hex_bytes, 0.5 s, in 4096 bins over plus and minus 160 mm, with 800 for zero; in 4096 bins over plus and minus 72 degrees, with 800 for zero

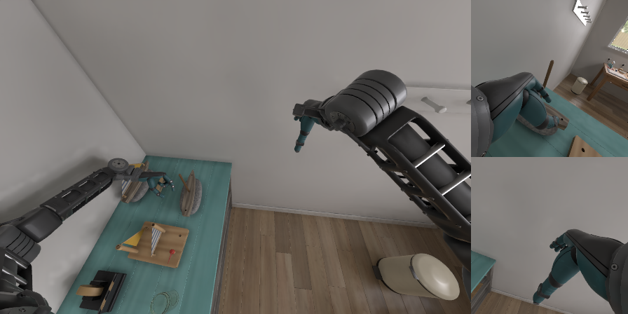R 184 324 335, -8 99 12, 22 -10 97, 96, tips 15 -12 123, 21 106 124, 4 106 125, -13 107 122. L -315 677 305, 50 65 -58, -75 -1 -66, 21, tips 16 -22 124, 15 -72 126, 6 -43 74, -10 -40 66. Base. Camera 854, 0 80 60, 100 0 0

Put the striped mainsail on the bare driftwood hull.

8008008008008008000008008008008008008008008008008008008008BAB6CA005C07B8A37C8D800800800800800800800800800800800800800800800
